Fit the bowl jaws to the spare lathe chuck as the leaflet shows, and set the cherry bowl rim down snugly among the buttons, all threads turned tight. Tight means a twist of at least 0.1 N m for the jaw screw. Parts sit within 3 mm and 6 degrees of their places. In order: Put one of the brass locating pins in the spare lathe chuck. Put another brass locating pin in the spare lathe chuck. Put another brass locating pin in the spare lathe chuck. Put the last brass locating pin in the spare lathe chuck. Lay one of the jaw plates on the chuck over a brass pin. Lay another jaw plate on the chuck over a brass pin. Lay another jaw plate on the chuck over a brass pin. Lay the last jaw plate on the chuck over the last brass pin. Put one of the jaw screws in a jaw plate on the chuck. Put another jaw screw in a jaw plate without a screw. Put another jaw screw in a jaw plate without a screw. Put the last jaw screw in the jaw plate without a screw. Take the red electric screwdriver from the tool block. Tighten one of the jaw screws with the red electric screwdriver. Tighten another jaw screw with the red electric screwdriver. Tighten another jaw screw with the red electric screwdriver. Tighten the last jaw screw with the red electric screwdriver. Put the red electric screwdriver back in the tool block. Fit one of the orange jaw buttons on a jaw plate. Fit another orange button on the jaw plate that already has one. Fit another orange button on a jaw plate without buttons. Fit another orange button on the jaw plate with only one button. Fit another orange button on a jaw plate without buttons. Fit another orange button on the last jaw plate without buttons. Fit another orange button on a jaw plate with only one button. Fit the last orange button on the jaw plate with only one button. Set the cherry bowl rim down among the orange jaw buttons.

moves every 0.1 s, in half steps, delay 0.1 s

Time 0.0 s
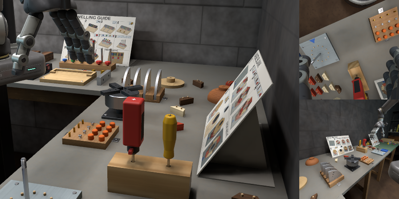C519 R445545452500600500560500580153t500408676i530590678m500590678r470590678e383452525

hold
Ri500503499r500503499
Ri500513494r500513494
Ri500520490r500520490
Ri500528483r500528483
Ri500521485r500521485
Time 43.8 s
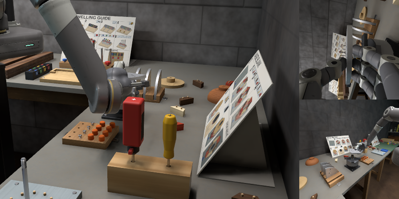C519 R480581528509509599504599491004t500486675i530512678m500513678r470513677e422497481

R502524494504500505500
R500512500502500501500
R500506500
hold
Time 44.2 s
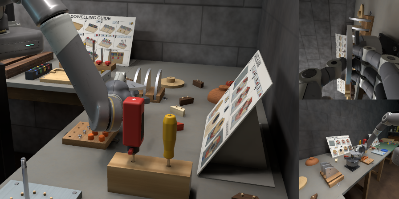C519 R481586526508506599499600494004t500486675i530512678m500513678r470513677e422501480

hold
hold
R499502502499500502500
R499508502
R500510500499500502500
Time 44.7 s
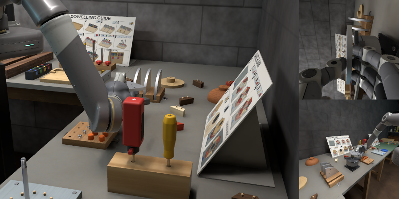C519 R481587526508507599499600493004t500486675i530512678m500513678r470513677e423502480

R500512500
R500512500
R500512500
R500512500
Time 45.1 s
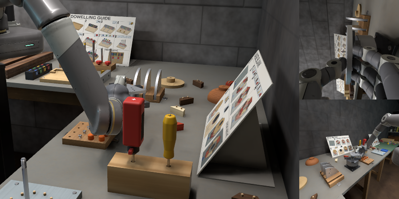C519 R481589526508507599498600493004t500486675i530512678m500513678r470513677e423504480

R500510500
R498506499
hold
hold
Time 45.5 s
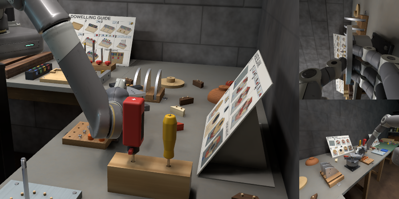C519 R481591526508507599498600493004t500485675i530512678m500513678r470513677e424505480

hold
R504498501t500518492i500489495m500489496r500489496
R510498500t500515493i500490495m500490496r500491496
R516500502t500513494i500491496m500492497r500492497
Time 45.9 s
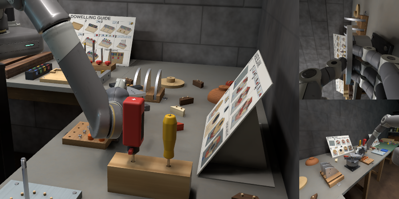C519 R481591526508508599498600493004t500485675i530512678m500513678r470513677e424506480

R519500501t500512495i500492496r500493497
R519498504t500511496i500493497m500493498r500495498
R521498505t500510496m500494498
R520500507i500494497
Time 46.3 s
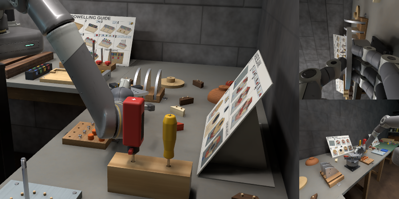C519 R485591526507508599498600493005t500484676i530513678m500513678r470513677e426507482

R519500508t500510496r500496499
R519498508t500509496i500494498m500495498
R519498511i500496499
R516500512
